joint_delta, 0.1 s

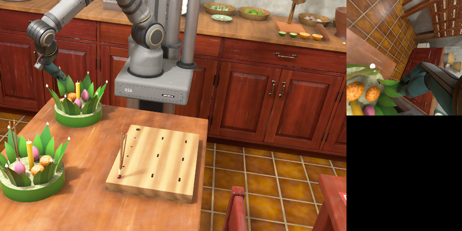R joints 41 31 6 91 -25 86 81, 315 -254 116, -30 52 -80, -53 -79 -31, 1, tips 12 30 105, 18 43 106, 3 44 105. Torso joints 513. Camera 1451 230 678, -87 -6 -49, -12 99 9

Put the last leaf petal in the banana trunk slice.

R498508499503500491505499t501504499i500501499m500500500
